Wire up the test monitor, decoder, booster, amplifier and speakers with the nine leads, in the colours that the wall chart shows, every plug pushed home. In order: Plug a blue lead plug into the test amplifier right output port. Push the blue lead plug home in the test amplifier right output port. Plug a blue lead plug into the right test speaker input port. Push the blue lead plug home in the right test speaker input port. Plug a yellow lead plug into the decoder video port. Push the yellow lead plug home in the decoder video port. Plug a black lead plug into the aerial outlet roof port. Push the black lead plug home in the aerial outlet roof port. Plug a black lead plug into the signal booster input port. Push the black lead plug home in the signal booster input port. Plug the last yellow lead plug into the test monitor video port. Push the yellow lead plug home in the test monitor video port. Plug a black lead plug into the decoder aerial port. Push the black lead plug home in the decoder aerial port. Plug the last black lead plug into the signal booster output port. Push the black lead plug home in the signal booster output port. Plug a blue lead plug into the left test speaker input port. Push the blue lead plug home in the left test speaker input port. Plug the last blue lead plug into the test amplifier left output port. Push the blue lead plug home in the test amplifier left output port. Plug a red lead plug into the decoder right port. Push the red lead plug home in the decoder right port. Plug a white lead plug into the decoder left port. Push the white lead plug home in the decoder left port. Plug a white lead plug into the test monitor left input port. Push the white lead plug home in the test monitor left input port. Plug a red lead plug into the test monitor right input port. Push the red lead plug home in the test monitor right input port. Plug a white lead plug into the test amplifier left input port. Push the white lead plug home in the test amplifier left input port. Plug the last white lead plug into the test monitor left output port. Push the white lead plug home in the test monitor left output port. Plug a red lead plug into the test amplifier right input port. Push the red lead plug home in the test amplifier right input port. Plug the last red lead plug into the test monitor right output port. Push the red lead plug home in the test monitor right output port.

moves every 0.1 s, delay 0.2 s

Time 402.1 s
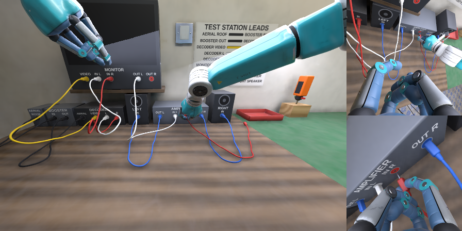C520 R521547372494576565508565424000t500518596i510500622m500484568r490500622e577478296 L462493325540575553546434559000t500482596i515500623m500516568r485500623e377446263 E500520

R500499504
R500499504
R500498505500500500500
R500498507
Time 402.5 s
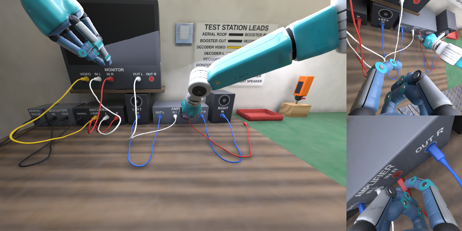C519 R521547374493576565508565424000t500518596i510500622m500484567r490500622e576479296 L462493325540575553546434559000t500483596i515500623m500516568r485500623e377446264 E500520

R500498508
hold
hold
R501499502
